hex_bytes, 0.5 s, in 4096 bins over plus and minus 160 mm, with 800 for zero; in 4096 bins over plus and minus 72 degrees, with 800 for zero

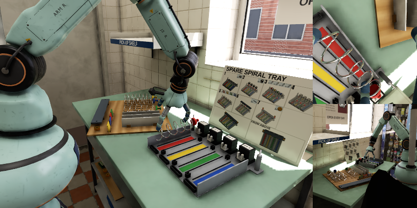R 49 334 739, -19 91 36, 54 -21 81, 135, tips 0 -77 146, 71 41 147, -58 34 146. Base. Camera 451, 0 35 94, 100 0 0

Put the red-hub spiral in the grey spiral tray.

79C7CC886800800800282800800800800800800800800800800800800
